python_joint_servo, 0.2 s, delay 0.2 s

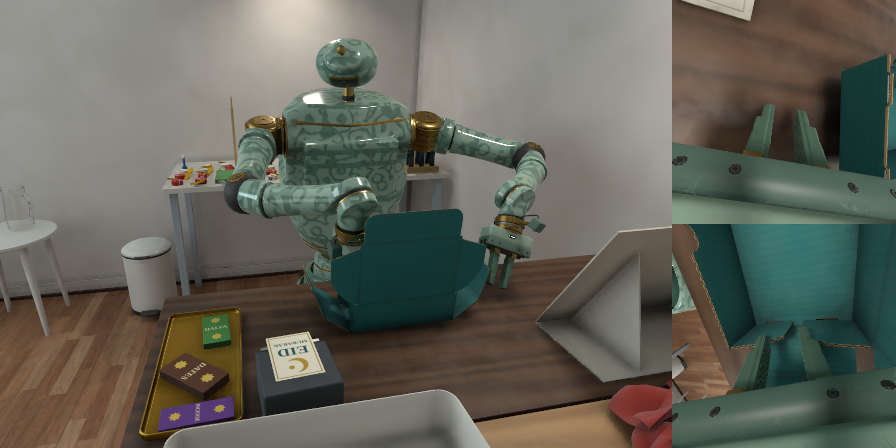R joints 87 17 -70 72 130 -134 7, 560 -102 72, -22 0 -98, 97 10 -21, 32. L joints 78 64 -78 109 87 -54 55, 569 250 45, 45 -39 -81, -18 -92 35, 22. Torso joints 207. Base. Camera 1383 -303 518, -92 19 -34, 21 98 0
right.servo_j([1.523, 0.300, -1.228, 1.262, 2.266, -2.343, 0.124])
right.gripper.move(0.032)
left.servo_j([1.358, 1.120, -1.361, 1.906, 1.511, -0.943, 0.965])
left.gripper.move(0.022)
torso.move(0.207)
base.move(0.000, 0.000, 0.000)

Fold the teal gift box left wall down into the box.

right.servo_j([1.495, 0.297, -1.218, 1.252, 2.218, -2.328, 0.101])
right.gripper.move(0.034)
left.servo_j([1.413, 0.995, -1.388, 1.971, 1.357, -1.160, 1.312])
left.gripper.move(0.025)
torso.move(0.206)
